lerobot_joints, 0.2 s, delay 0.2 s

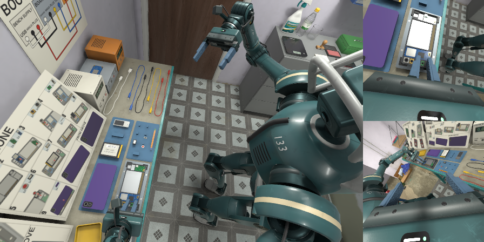R joints 56 54 -17 117 -64 80 9, 396 -154 338, 17 86 -48, 82 -39 -41, 110. L joints 53 77 -67 97 -63 59 -68, 443 326 32, 17 -60 -78, -96 -29 1, 17. Torso joints 381. Base. Camera 339 368 750, 10 -52 -85, -91 -39 14
{"right_j1.pos": 56.4, "right_j2.pos": 54.1, "right_j3.pos": -17.2, "right_j4.pos": 117.0, "right_j5.pos": -64.4, "right_j6.pos": 80.2, "right_j7.pos": 9.3, "right_grip.pos": 100, "left_j1.pos": 53.0, "left_j2.pos": 77.3, "left_j3.pos": -66.5, "left_j4.pos": 96.9, "left_j5.pos": -62.7, "left_j6.pos": 59.5, "left_j7.pos": -68.1, "left_grip.pos": 15, "t1.pos": 381.1, "forward.pos": 0.0, "left.pos": 0.0, "turn_left.pos": 0.0}

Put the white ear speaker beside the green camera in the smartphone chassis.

{"right_j1.pos": 56.4, "right_j2.pos": 54.0, "right_j3.pos": -17.2, "right_j4.pos": 116.9, "right_j5.pos": -64.4, "right_j6.pos": 80.2, "right_j7.pos": 9.2, "right_grip.pos": 100, "left_j1.pos": 55.8, "left_j2.pos": 75.0, "left_j3.pos": -65.4, "left_j4.pos": 98.6, "left_j5.pos": -65.2, "left_j6.pos": 61.7, "left_j7.pos": -62.8, "left_grip.pos": 20, "t1.pos": 381.1, "forward.pos": 0.0, "left.pos": 0.0, "turn_left.pos": 0.0}
